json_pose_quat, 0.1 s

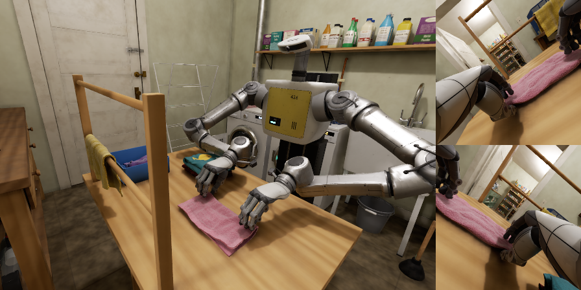R 610 23 829, 49 3 -87, 87 6 49, 27, tips 15 29 134, 25 74 136, 7 72 135, -11 70 131. L 612 220 830, 49 -4 -87, -87 7 -49, 26, tips 15 -29 134, 25 -72 136, 7 -71 135, -12 -70 131. Base. Camera 1026 521 1252, -63 -69 -34, -75 66 4
{"right": {"position": [0.610, 0.023, 0.829], "rotation": [0.173, 0.662, 0.706, 0.185], "gripper": 0.027, "thumb": [0.015, 0.029, 0.134], "index": [0.025, 0.074, 0.136], "middle": [0.007, 0.072, 0.135], "ring": [-0.011, 0.070, 0.131]}, "left": {"position": [0.612, 0.220, 0.830], "rotation": [0.172, -0.657, 0.710, -0.186], "gripper": 0.026, "thumb": [0.015, -0.029, 0.134], "index": [0.025, -0.072, 0.136], "middle": [0.007, -0.071, 0.135], "ring": [-0.012, -0.070, 0.131]}, "base": [0.000, 0.000, 0.000]}

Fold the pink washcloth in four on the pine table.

{"right": {"position": [0.604, 0.024, 0.829], "rotation": [0.152, 0.667, 0.711, 0.162], "gripper": 0.034, "thumb": [0.014, 0.026, 0.134], "index": [0.025, 0.075, 0.135], "middle": [0.007, 0.076, 0.135], "ring": [-0.011, 0.075, 0.131]}, "left": {"position": [0.607, 0.220, 0.830], "rotation": [0.151, -0.662, 0.715, -0.163], "gripper": 0.033, "thumb": [0.015, -0.026, 0.134], "index": [0.025, -0.075, 0.135], "middle": [0.007, -0.075, 0.135], "ring": [-0.012, -0.075, 0.131]}}
